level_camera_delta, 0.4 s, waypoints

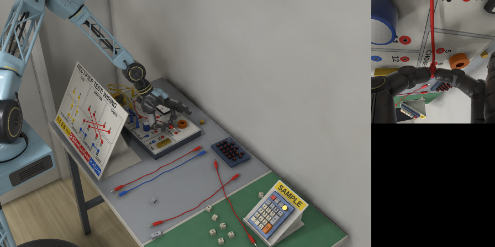R -57 1291 1480, 49 85 -17, 61 -20 77, 4, tips 0 -15 158, 30 103 173, 0 12 160, -30 94 177. Base. Camera 1358, 0 65 76, 100 -1 0

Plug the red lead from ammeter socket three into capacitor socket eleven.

R492468501504495515496t500508495i500504498m500486492r500500500 B500500500
